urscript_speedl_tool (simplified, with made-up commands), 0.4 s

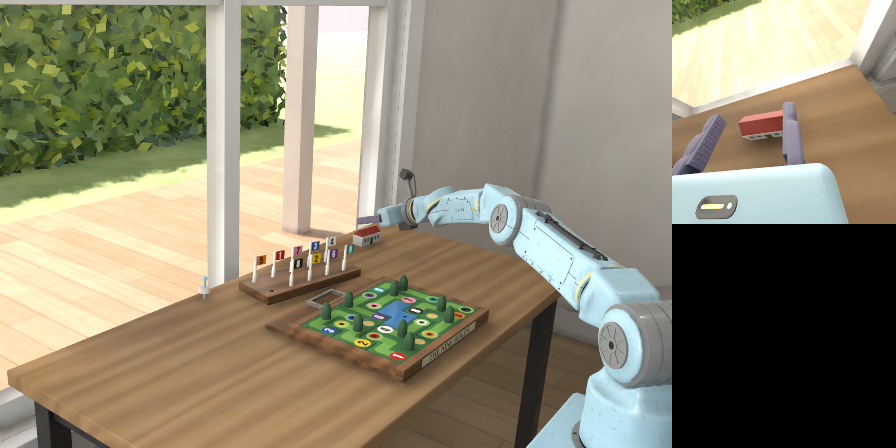R 144 556 1777, -67 34 66, 70 0 71, 72. Base. Camera 1407, 2 31 95, 100 -5 0

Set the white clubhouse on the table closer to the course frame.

speedl(in_tool([-0.024, 0.002, 0.012, 0.00, 0.00, 0.00]), a=5)
rq_move(1)
set_base([0.000, 0.000, 0.000])
